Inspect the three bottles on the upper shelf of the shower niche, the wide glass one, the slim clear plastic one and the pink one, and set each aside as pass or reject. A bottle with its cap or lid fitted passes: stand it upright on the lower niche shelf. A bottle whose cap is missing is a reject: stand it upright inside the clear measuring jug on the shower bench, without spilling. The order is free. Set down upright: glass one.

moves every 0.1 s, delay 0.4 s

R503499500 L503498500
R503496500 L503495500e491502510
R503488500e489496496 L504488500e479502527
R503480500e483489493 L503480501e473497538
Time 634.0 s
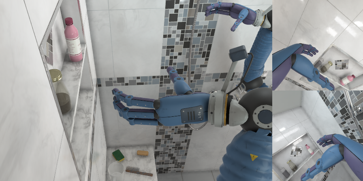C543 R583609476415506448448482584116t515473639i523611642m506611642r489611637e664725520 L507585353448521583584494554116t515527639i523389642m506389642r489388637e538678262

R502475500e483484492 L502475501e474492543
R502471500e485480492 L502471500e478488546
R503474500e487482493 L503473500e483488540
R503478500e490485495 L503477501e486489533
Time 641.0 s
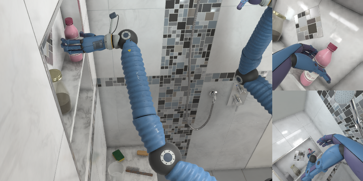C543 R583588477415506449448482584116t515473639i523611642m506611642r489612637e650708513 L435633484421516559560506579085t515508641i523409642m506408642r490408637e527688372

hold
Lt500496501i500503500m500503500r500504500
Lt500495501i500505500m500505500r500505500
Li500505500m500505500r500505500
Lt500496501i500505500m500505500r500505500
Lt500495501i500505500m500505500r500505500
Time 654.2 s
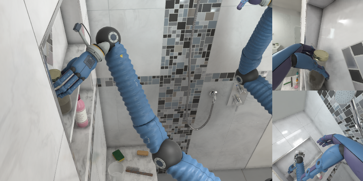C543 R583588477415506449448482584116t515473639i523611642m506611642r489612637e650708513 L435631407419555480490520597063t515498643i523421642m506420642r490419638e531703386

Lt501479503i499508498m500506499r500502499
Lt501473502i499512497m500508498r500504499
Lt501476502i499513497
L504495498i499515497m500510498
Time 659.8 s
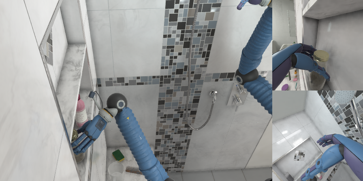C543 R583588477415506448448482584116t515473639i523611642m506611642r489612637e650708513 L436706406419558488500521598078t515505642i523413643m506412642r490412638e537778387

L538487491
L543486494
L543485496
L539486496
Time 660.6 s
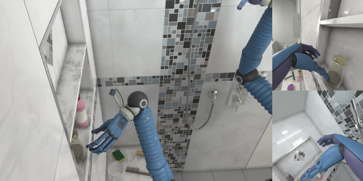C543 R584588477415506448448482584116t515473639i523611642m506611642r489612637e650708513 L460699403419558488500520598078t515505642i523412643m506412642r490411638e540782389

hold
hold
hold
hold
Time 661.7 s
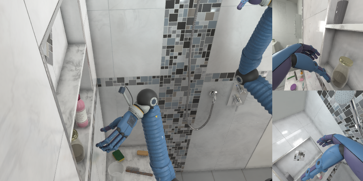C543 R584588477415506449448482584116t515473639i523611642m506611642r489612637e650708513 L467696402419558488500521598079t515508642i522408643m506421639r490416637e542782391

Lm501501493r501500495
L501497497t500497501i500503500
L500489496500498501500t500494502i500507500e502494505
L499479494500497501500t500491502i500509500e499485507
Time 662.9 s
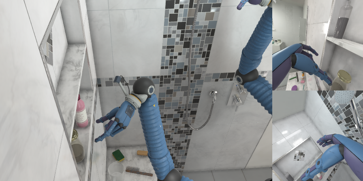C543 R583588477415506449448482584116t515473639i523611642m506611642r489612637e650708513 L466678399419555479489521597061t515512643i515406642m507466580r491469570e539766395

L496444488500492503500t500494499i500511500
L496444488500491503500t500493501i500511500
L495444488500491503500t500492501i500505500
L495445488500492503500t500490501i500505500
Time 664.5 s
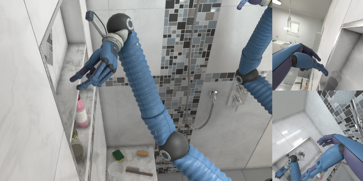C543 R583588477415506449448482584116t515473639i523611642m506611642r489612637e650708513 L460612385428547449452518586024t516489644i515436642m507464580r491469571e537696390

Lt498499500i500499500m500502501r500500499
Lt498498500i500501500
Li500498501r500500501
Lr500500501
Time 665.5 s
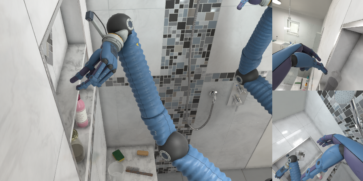C543 R583588477415506449448482584116t515473639i523611642m506611642r489612637e650708513 L460611385428547449452518586020t516485644i515436642m506464580r491469571e537696390

L476510492
L482509493
L485508493
L487507494
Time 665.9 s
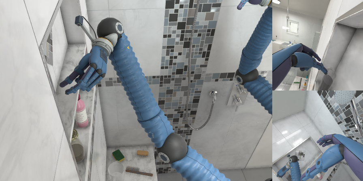C543 R583588477415506449448482584116t515473639i523611642m506611642r489612637e650708513 L451615384428547449452518586020t516485644i515435642m506464580r491469571e535695388

L489506495
L492504496
hold
hold
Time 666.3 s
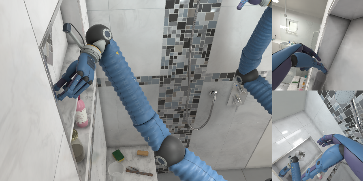C543 R583588477415506449448482584116t515473639i523611642m506611642r489612637e650708513 L442619381428547449452518586020t516485644i515435642m506464580r491469571e533695385

hold
hold
L501499498
Lt499497500i500503500
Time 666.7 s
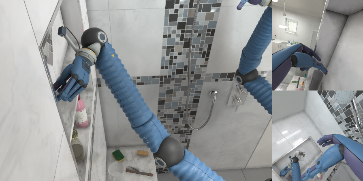C543 R583588477415506449448482584116t515473639i523611642m506611642r489612637e650708513 L439621381428547449452518586020t516485644i515435642m506464580r491469571e532696384

L501499498500499500500t499495500i500505500
hold
Lt499495500i500505500
Lt499495500i500505500
Lt498495500i499505500
Lt498495500i499500500
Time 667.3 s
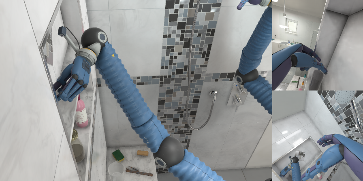C543 R583588477415506449448482584116t515473639i523611642m506611642r489612637e650708513 L439621381428547449451518585018t516484644i515438642m506464580r491469571e532695384

Lt498495500
Li500500499
Lt498495500
hold
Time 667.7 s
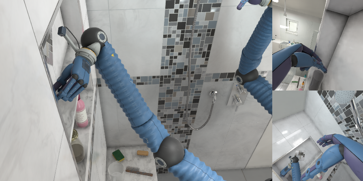C543 R583588477415506449448482584116t515473639i523611642m506611642r489612637e650708513 L439621381428547449451518585012t517480645i515442643m506464580r491469571e532695384

hold
Li501504499m500501500
Lt499486500i502513495m500501497r500499497
Lt500477499i503521491m500500496r500500496
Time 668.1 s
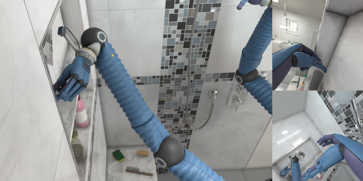C543 R583588477415506449448482584116t515473639i523611642m506611642r489612637e650708513 L439621381428547449451518585011t516479645i515441642m506464580r491469571e532695384

Lt500477499m500500496r500500496
L504495498t499487500i501512496m500500496r500500496
L510489498t499491500i500509497m501500496r500499496
L522486499t500490500i501511496
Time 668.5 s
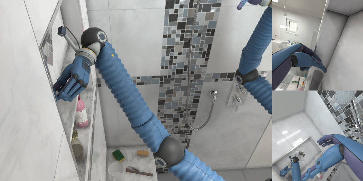C543 R583588477415506449448482584116t515473639i523611642m506611642r489612637e650708513 L439621381428547449451518585010t516478645i515443642m506464580r491468570e532695384

L537489500t500492500i501511496m501500496r500499497
L545494502t499490500m500500496r500499497
L544496503t499487500i501514495r500499497
L535496501t500484500i502516494m500500496r500499497
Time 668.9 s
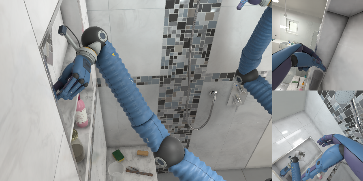C543 R583588477415506449448482584116t515473639i523611642m506611642r489612637e650708513 L440621381428547449451518585008t516476645i516443642m506463577r491468565e533694384

L524497499t501482499i503518492
L513498498t501479499i503520491m500500496r499498498
L505499498t501477499i502523490
Lt502477499i502522490m500500496
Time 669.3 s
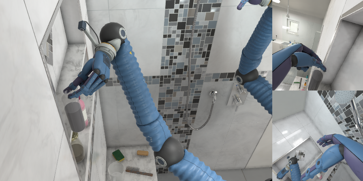C543 R583588477415506448448482584116t515473639i523611642m506611642r489612637e650708513 L457617382428547449452518586008t516476645i515443642m506463575r491467561e534702388

hold
Lm500500496
hold
Lm501500496
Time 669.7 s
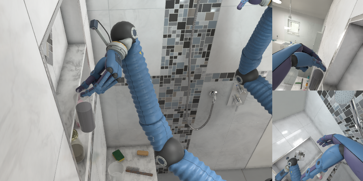C543 R583588477415506448448482584116t515473639i523611642m506611642r489612637e650708513 L463617382428547449451518585007t516475645i515443642m506463573r491465558e534705390

hold
L501498498
hold
hold
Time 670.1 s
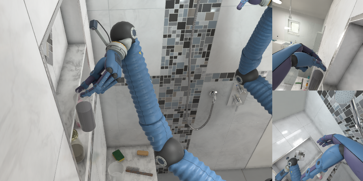C543 R583588477415506449448482584116t515473639i523611642m506611642r489612637e650708513 L463617382428547449451518585007t516475645i516443642m506463570r490464558e534705390

R501500498 L501499498
R501504498e496510499 L501503498e501505501
R500509498e494517498 L501510498e500512501
R499516498e493523497 L500517499e500519501
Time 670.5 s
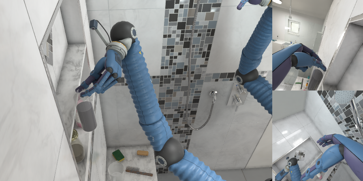C543 R583588477415506449448482584116t515473639i523611642m506611642r489612637e650708513 L463617382428547449451518585007t517475645i516443642m507462570r490464558e534704390

R499521499e493528498 L500521499e499523501
R500522499e494528499 L501521498e499523501
R501520498e495526499 L501519498e499522501
R502515497e496522499 L501515498e500518501
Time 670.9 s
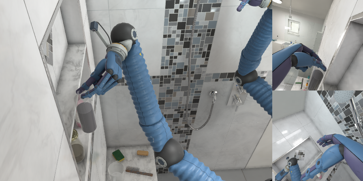C543 R583590477415506448448482584116t515473639i523611642m506611642r489612637e649710513 L464619382428547449451518585007t517475645i516443642m507462570r490464558e534707390

R501513497e496520499 L501514498e500516501
R501515498e496521499 L501515498e500517501
R500519499e495525499 L501518498e499521501
R500518499e495524500 L500518499e500521501
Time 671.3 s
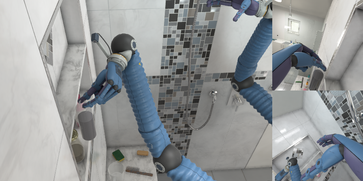C543 R583601477414506449448482584116t515473639i523611642m506611642r489612637e647720512 L463629382428547449451518585007t517475645i516443642m507462569r490464558e533717390

R500517499e496523500 L500517499e499520501
R501515498e496521500 L501515498e499518501
R501514498e496521500 L501514498e500518501
R501517498e495523500 L501517498e499520502
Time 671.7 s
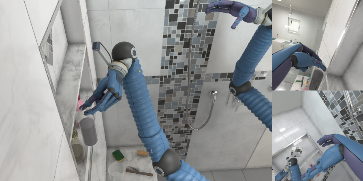C543 R583608477414507449448482584116t515473639i523611642m506611642r489612637e646728512 L463637382428547449451518585007t517475645i516443642m507462569r490464558e533725390

R501516498e495522500 L501517499e499520502
R501515498e495521500 L501515498e499518502
R501517498e495523500 L501517498t502478498m500500497e498520501
R500521498e494527500 L501520498e497525501
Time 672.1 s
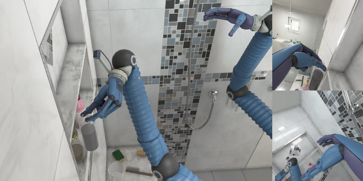C543 R583616478415506449448482584116t515473639i523611642m506611642r489612637e645736512 L463644383428547449451518585007t517475645i516443642m507462569r490464558e532733391

R500520498e494526500 L501519498e497523501
R501518497e494523500 L502517498e498522502
R503514497e493520499 L502514497e499520502
R503509497e493515498 L503509497e499513502
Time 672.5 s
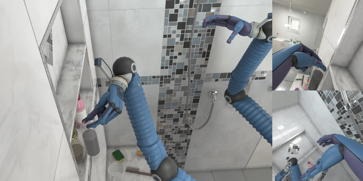C543 R583624478414506449448482584116t515473639i523611642m506611642r489612637e643744512 L463653383428547449451518585007t517475645i516443642m507462569r490464558e531741391

R503503497e494510498 L503502496
R503498496
hold
hold
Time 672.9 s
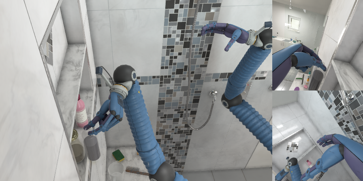C543 R583632477415506449448482584116t515473639i523611642m506611642r489612637e640752512 L463661383428547449451518585007t517475644i516443642m506462568r490464558e530750392

L500501500
hold
L501502501500501500500
L502510504500503500500
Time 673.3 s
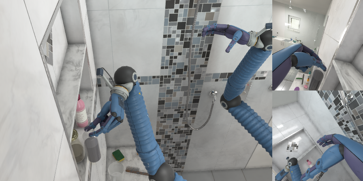C543 R584632476414506449448482584116t515473639i523611642m506611642r489612637e639753511 L464661382428547449451518585007t517475644i516443642m506462568r490464558e530751392

L502521509500505500500
L502533516500507500500
L503541520500508500500
L504546523500509500500
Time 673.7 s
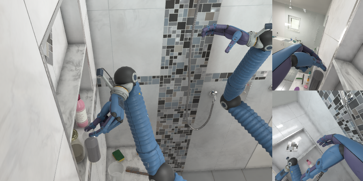C543 R583633477415506449448482584116t515473639i523611642m506611642r489612637e639753511 L463662382428547449451518586007t517475644i516443642m506462568r490464558e530752392

L504548523500510500500
L504549523500510500500
L504549523501510500500e508552506
L504548523501510500500e504549499
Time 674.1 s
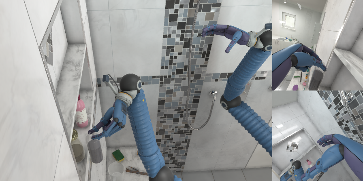C543 R583633477415506449448482584116t515473639i523611642m506611642r489612637e639753511 L464675389423547456460518590007t517475644i516443642m506462568r490464558e530766396

L503548522500510499500e505548497
L503549522500510499500e506546497
L503549523500510499500e508547496
L503549524500510500500e508545494
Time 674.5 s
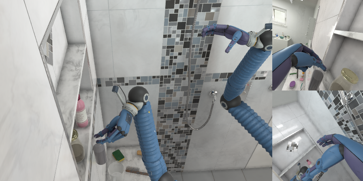C543 R583633477415506448448482584116t515473639i523611642m506611642r489612637e639753511 L465696400417546469474518595007t517475644i516443642m506462568r490464558e534788401

L502548523501510500500e510543494
L502548523501509500500e513542495
L502548523500509499500e511540492
L501548524500509499500e512539491
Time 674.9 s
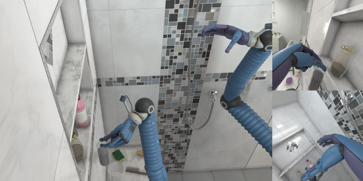C543 R583633477415506449448482584116t515473639i523611642m506611642r489612637e639753511 L466717411414547481489518598007t517475644i516443642m506462568r490464558e536808399

L501548524500509500500e512537490
L501548524500508500500e512536489
L500548524500508500500e515534491
L500548524501508499500e518533493
